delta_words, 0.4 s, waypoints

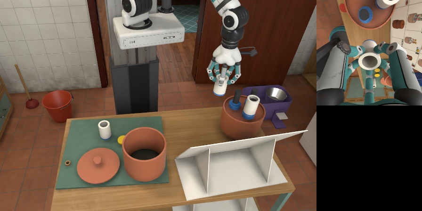R 267 622 850, 0 100 -1, -79 0 -61, 42, tips 0 -28 146, 28 -9 146, 17 24 146, -17 23 146, -27 -8 146. Base. Camera 922, 1 67 74, 100 -1 0

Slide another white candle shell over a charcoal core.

R right 88 up 4 away 15 ccw 16 close 14t500534478i456517464m476460466r526464467l543510467 B500500500
